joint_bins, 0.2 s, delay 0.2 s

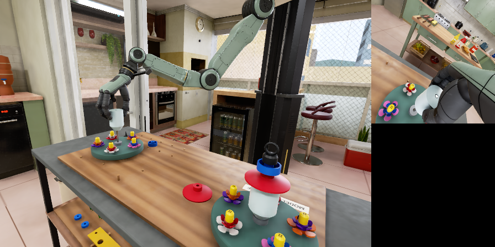R joints 5 30 81 20 -80 -30, 744 30 175, -1 1 -100, 88 47 0, 48, tips 19 22 149, 31 89 150, 7 90 150, -13 52 67. Torso joints 816. Base. Camera 725 826 345, -33 -91 -26, -94 33 3

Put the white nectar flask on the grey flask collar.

127 127 125 128 132 127 74 128 128 128 128 128 128 128 128 128 128 128 128 128 128 128 128
